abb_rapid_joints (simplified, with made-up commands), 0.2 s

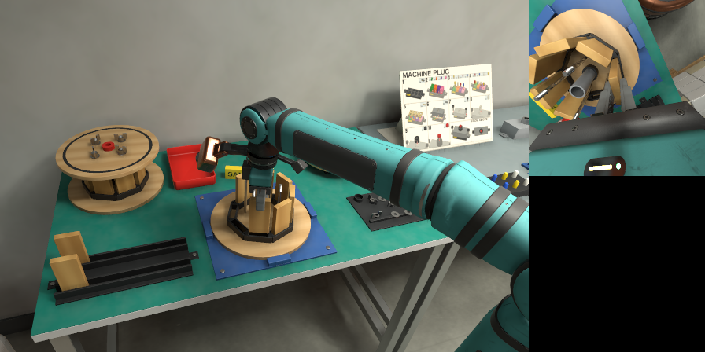R joints -5 -9 106 0 83 -42, 559 44 142, 0 0 -100, -73 68 0, 13. Camera 38 474 728, 61 -51 -60, -61 -79 5
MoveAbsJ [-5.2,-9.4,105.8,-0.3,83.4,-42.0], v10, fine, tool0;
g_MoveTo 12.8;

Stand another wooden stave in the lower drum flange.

MoveAbsJ [-5.2,-9.4,106.4,-0.3,82.8,-42.0], v20, fine, tool0;
g_MoveTo 0.0;
